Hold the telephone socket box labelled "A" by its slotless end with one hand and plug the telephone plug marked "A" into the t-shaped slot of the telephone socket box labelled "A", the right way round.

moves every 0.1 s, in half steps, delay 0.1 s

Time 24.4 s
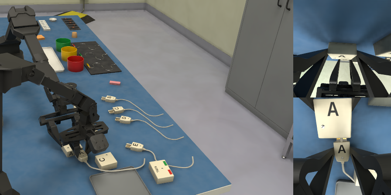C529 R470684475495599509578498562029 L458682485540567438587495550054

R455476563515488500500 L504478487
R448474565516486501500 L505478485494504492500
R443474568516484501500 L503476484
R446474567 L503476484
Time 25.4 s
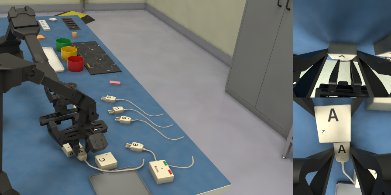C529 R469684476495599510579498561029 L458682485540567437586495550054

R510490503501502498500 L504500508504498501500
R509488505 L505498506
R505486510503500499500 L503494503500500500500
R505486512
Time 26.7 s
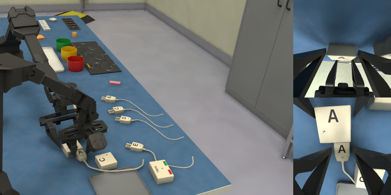C529 R469684476494599509579499561046 L458682485540568438586495550066

R511454512508500496500 L505438504495500496500
R517420512 L503390509493502496500
R522396505510502495500 L502354520
R525388495 L501336530488500492500
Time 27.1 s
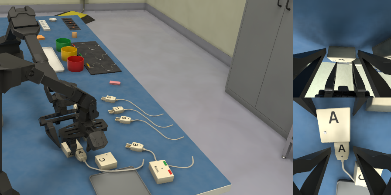C529 R470679476494599510579499561046 L457680486538569439587495549066

R523402488 L499360537
R519416487506500495500 L498390539
R515438492 L500418527
hold
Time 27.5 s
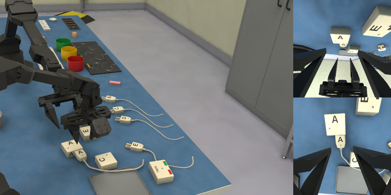C529 R472667473495599511580498560046 L456665492539567437587495549066

hold
L502452501
R513480511506498495500
R544488526502482494500
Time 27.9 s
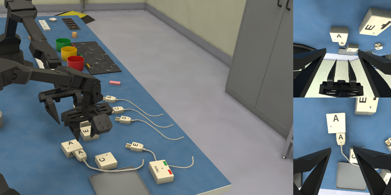C529 R472665473494599511580498561046 L456664493539567438587495549066

R582498547498466493503
R621512561494448492500
R649518568493440489503
R658522571496436486500
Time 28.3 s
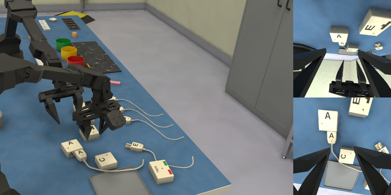C529 R482666478495600508568497573049 L456664493539568438587495549066

R654526571496438486500
R634532567498446487500
R612534558497456489500
R580530544499468491500
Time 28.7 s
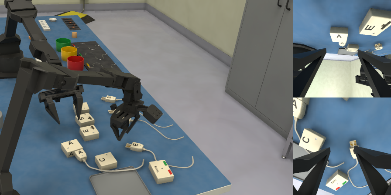C529 R507673490499600503534497594049 L456664493539568438587495549066

R557520531500480494500
R534506519502490494500
hold
hold
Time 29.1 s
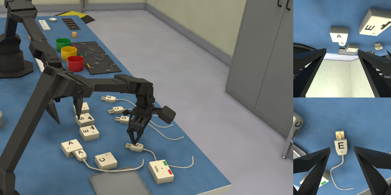C529 R515679495501600502522498597049 L456664493539568438587495549066

hold
R506506502501496498495
R501524496501492498500
R499534496
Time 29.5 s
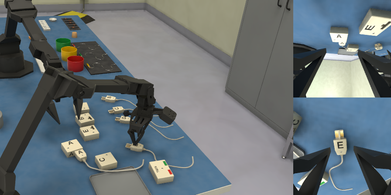C529 R515680495501600502521498598044 L456664493539568438587495549066

R497532495501494498500
R500520500
hold
R503498503501500498500
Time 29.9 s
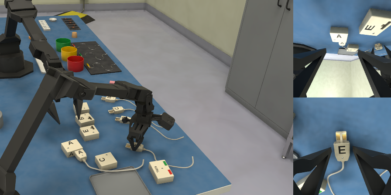C529 R514686494501600501518499598044 L456664493539568438587495549066

R501494503501500498477
hold
hold
hold
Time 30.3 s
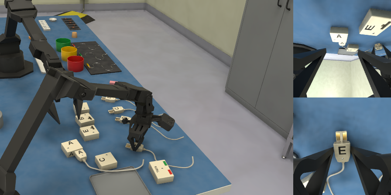C529 R515686494501600501518499598029 L456664493539568438587495549066

hold
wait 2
R501492503501500498490
hold
hold
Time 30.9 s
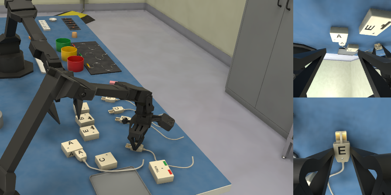C529 R515686494501600501518499598029 L456664493539568438587495549066

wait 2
R512472508503488497500
R521456513506476494500
R527456515506458494500
R529466515504446495500
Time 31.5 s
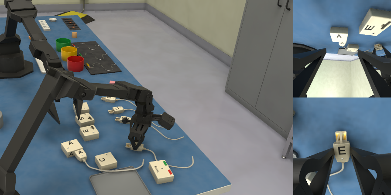C529 R515684494501600501509499600029 L456664493539568438587495549066

R531476514501436496500
R531486514501434496500
R528492511501440496500
R526496510503450497500
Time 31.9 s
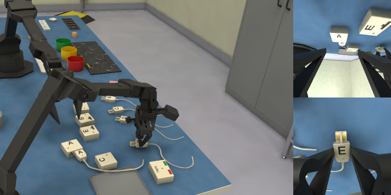C529 R518683496502600502477499597029 L456664493539568438587495549066

R518498508503464497500
R515498507503478497517
R510492507
hold
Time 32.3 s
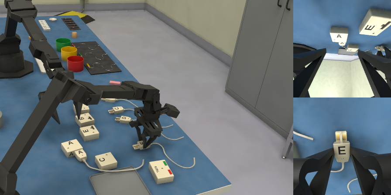C529 R521685496501600502453499588038 L456664493539568438587495549066

hold
R510480507
R512450508506498494500
R512416510509498492500
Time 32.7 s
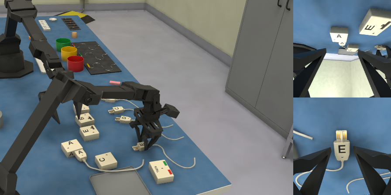C529 R521685496501600502453499588046 L456664493539568438587495549066

R510390509
R511372512
R512382510
R510402509
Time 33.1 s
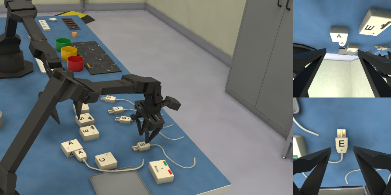C529 R521676497502600502452499588046 L456664493539568438587495549066

R508424507
hold
hold
hold
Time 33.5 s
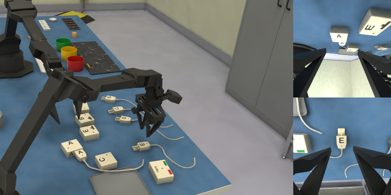C529 R521671497501600502452499588046 L456664493539568438587495550066

hold
hold
hold
hold
